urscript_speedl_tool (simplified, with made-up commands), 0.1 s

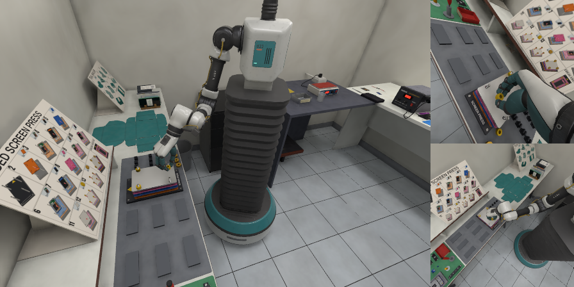R -183 590 626, 0 100 0, -66 0 -75, 11, tips 15 34 124, 24 59 125, 6 60 125, -10 42 57, -22 41 51. Base. Camera 702, 2 60 80, 100 -3 0

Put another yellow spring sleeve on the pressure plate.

speedl(in_tool([0.081, 0.060, 0.032, 0.00, 0.00, 0.00]), a=5)
rq_move(255)
set_thumb([0.000, 0.000, 0.000])
set_index([0.000, 0.000, 0.000])
set_middle([0.000, 0.000, 0.000])
set_ring([0.000, 0.000, 0.000])
set_little([0.000, 0.000, 0.000])
set_base([0.000, 0.000, 0.00])
